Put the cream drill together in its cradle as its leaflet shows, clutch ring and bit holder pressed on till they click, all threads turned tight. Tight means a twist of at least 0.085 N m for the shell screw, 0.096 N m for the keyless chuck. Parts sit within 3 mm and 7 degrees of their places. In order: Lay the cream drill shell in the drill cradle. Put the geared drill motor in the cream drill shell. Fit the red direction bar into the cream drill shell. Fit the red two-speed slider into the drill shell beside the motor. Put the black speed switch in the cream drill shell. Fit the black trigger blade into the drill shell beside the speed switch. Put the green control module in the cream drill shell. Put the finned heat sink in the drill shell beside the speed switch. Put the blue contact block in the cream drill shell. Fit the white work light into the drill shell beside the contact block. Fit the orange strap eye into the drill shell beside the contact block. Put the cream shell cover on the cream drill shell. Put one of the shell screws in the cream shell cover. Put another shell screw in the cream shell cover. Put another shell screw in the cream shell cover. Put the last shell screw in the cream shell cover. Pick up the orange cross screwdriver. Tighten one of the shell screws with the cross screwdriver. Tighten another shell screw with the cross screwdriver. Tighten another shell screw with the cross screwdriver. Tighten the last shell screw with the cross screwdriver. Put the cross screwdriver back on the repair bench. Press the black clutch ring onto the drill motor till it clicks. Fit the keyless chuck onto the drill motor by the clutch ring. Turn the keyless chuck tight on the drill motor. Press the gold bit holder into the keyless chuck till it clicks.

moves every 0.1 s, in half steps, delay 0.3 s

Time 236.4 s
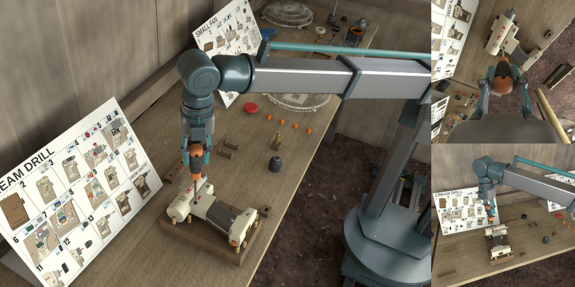C542 R498668420500600499600500509031e521617429

R498508500500530500500
R498508502500560500500
R498506500500584500500
R500504500500588500500
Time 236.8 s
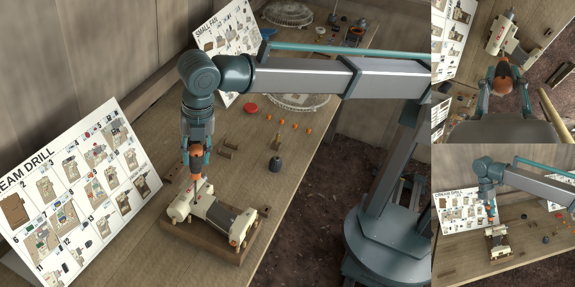C542 R499669420500600499600500507031e521617429

R500504500500566500500
hold
hold
R500504500500506500500
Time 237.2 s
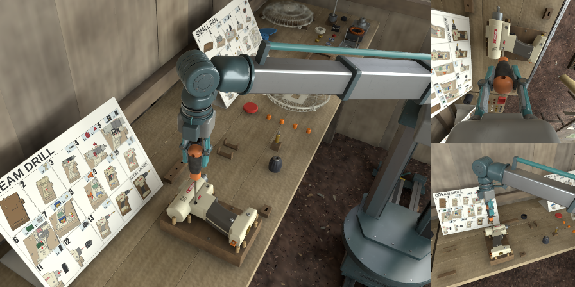C542 R498669420500600500594500466031e521618429

hold
hold
hold
R500504500500530500500
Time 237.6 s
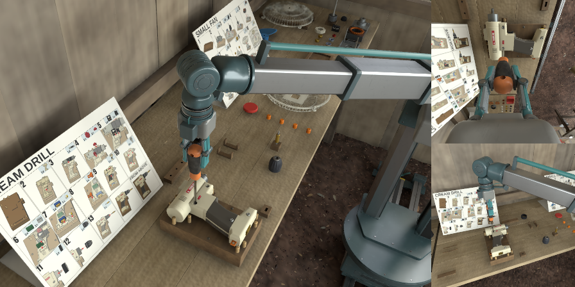C542 R498669420500600500590500457031e521618429

R500504500500560500500
R500504500500584500500
R500504500500588500500
R500504500500566500500
hold
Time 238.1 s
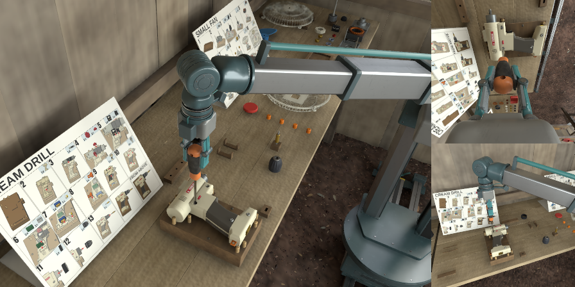C542 R499669420500600500584500446031e521618429

hold
hold
hold
hold
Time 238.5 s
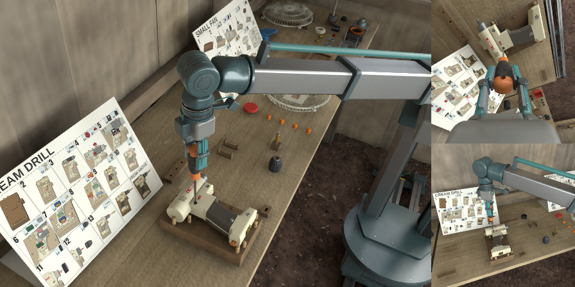C542 R499669420500600500559500419031e521618429

R500496500500496500500
R500492500500492500500
R500492500500488500500
R500492500500478500500
R498496500500440500500
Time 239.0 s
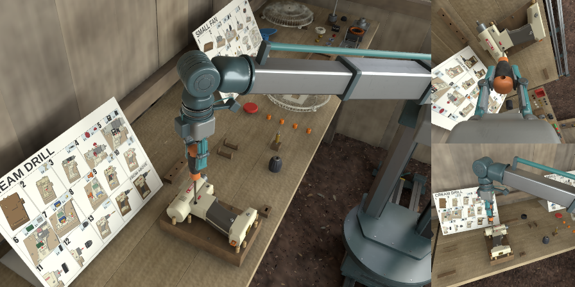C542 R499669420500600500556500417031e521618429

R498498500500400500500
R498500500500366500500
R500500498500352500500
R500500498500348500500
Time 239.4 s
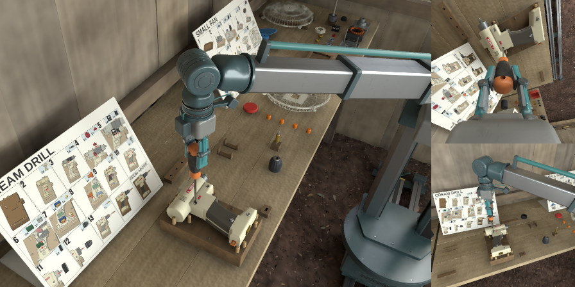C542 R499668420500600500566500425031e521617429

R500500498500346500500
R500500498500346500500
R500500498500354500500
R502504498500394500500
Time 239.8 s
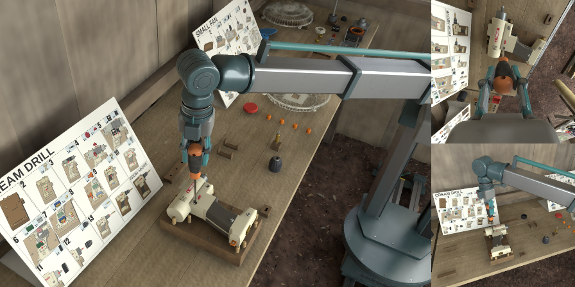C542 R498668420500600500600500492031e521617429

R502508500500440500500
R500508500
R500506500500500500500
R498504500500540500500
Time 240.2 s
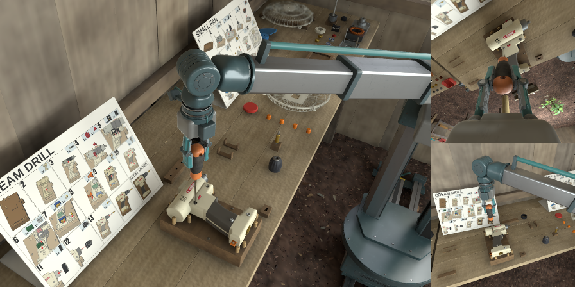C542 R498668420500600500576500565031e521617429

R498504500500582500500
R498504502498614500500
R498504502498622500500
R500502502500592502500
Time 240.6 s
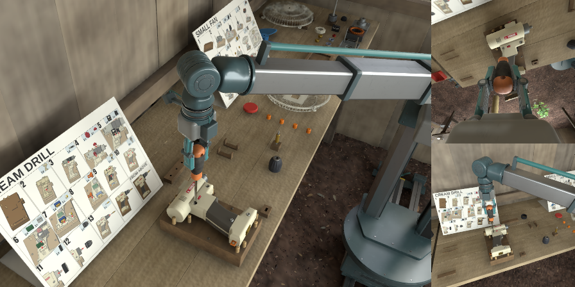C542 R499669420500600500572500569031e521618429

R500502500500554502500
hold
hold
hold
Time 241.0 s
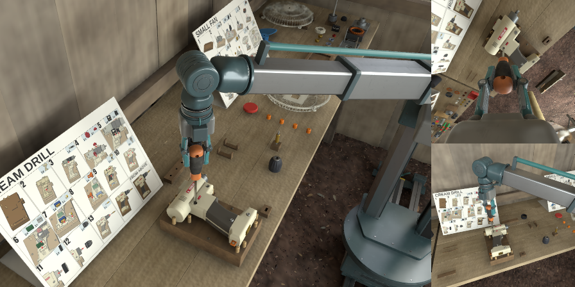C542 R498669420501600500599499516031e521618429

hold
R498502500500492500500
R498502500500484500500
R498496500500480500500
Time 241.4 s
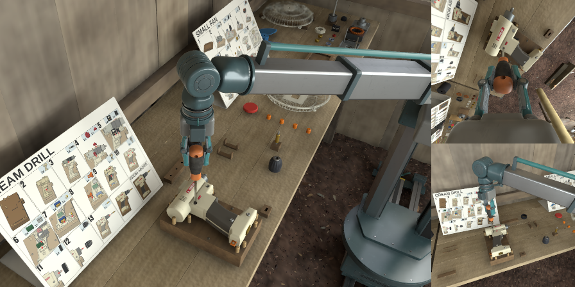C542 R499669420500600500600500508031e521618429

R500490500500474500500
R500486498500444502500
R502484498500408502500
R502484498500378500500
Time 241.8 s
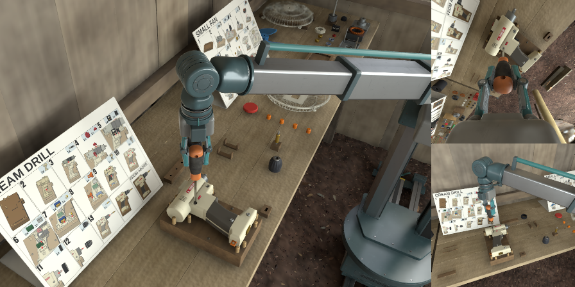C542 R498669420501600500599499515031e521618429

R502482498500366500500
R507484497500360500500
R511486494500358500500
R518492491500358500500
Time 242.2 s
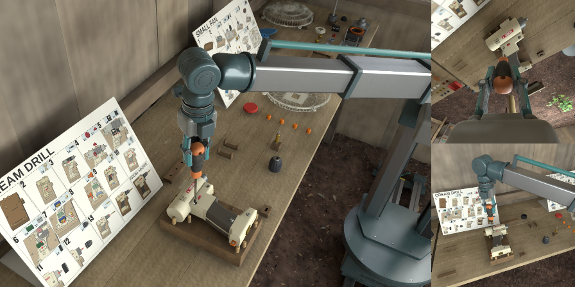C542 R499667420500600500580500560031e521616429

R525496488500356500500
R532498484500356498500
R536500480500354500500
R541500479500354500500
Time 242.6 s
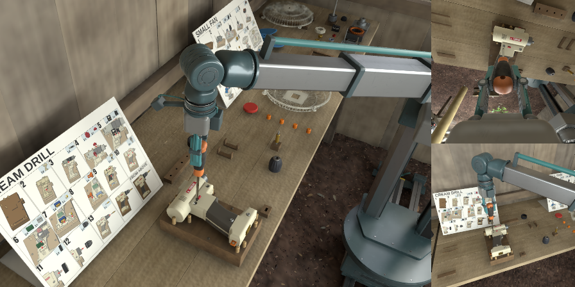C542 R500665419500600500515500599031e523614428

R543500480500354500500
R543498480500354500500
R543498480500354500500
R541500477500354500500
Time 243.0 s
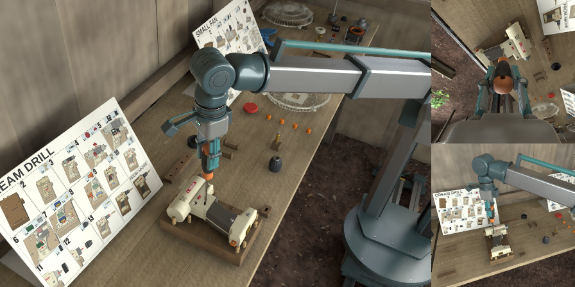C542 R506665416500600500439500579031e528614426

R543500478500354500500
R541500477500354500500
R538500481500354500500
R534500482500354500500
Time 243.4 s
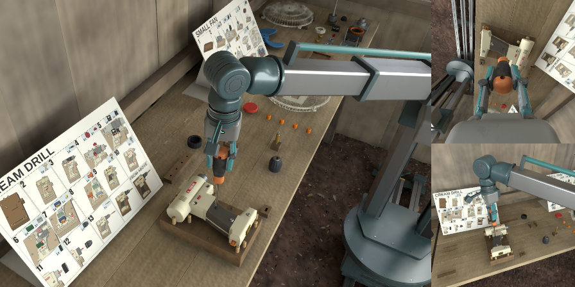C542 R512665413500600500402500520031e534614423

R530502483500354500500
R523502486500356500500
R516504491500356500500
R509504496500358500500
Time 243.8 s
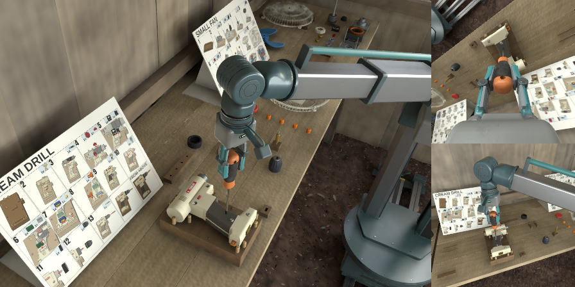C542 R519665409500600500424500435031e540614420

R505502497500366500500
R502500498500402500500
R500500498500444500500
R500500500
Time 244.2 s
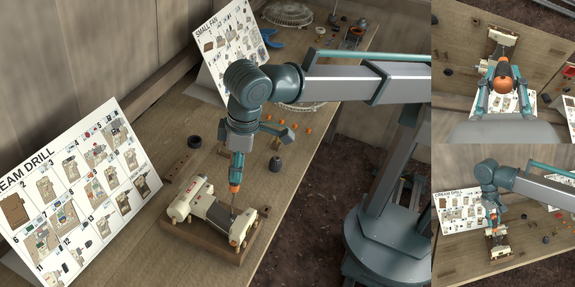C542 R522665408500600500493500400031e543615419

hold
hold
hold
hold
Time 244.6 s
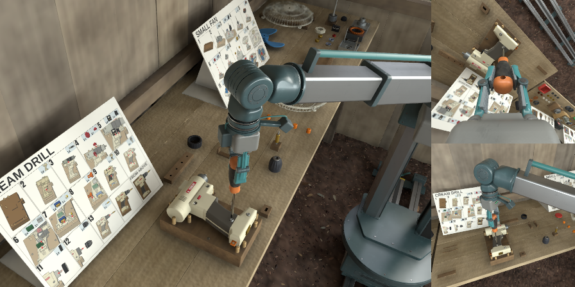C542 R522666407500600500526500404031e543615418

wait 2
R500502500
R500504500
R500510500
R502514500
R502514500
R502510502498506500500
R500504502498546500500
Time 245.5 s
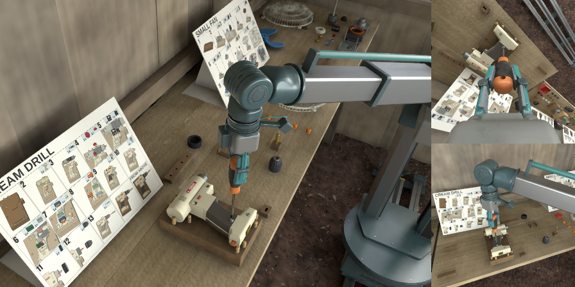C542 R522666407500600500526500404031e543615418

R500502502500592500500
R502502500500628500500
R502502498502644500500
R502502500500648500500
